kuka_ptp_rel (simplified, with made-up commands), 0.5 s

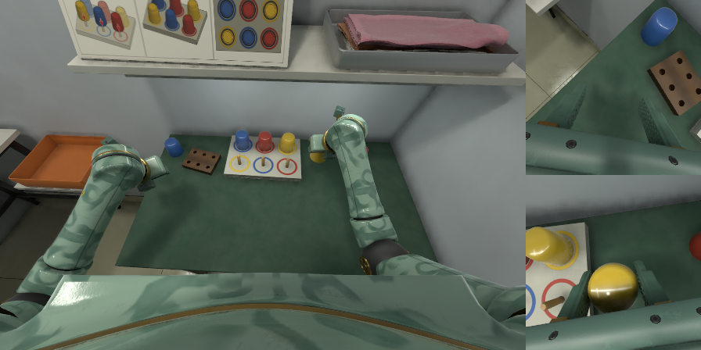R joints 23 4 -11 99 34 -104 42, 546 -197 94, 50 1 -86, 4 -100 1, 52. L joints 6 32 -12 127 51 -122 94, 418 331 119, 44 24 -87, 49 -87 1, 70. Torso joints 383. Base. Head 0 58. Camera 120 0 605, 53 0 -85, 0 -100 0

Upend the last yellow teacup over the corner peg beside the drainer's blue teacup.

R: PTP_REL {A1 1.05, A2 -5.56, A3 -3.61, A4 2.46, A5 -0.39, A6 -5.93, A7 1.33}
R: GRIP(47.9)
L: PTP_REL {A1 0.01, A2 -0.02, A3 -0.02, A4 0.01, A5 0.00, A6 -0.05, A7 0.02}
